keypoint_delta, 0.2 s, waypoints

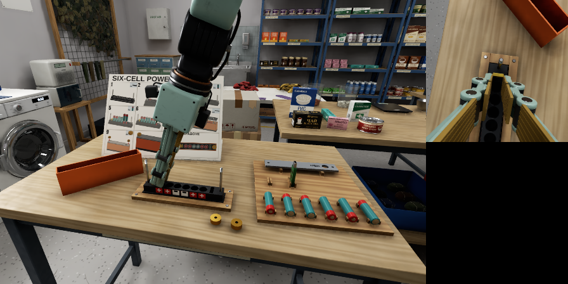R -131 304 489, -34 94 6, 19 1 98, 17. Base. Camera 363, 0 40 92, 100 -1 0

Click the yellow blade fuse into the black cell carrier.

R500504500503500517497500483 B500500500
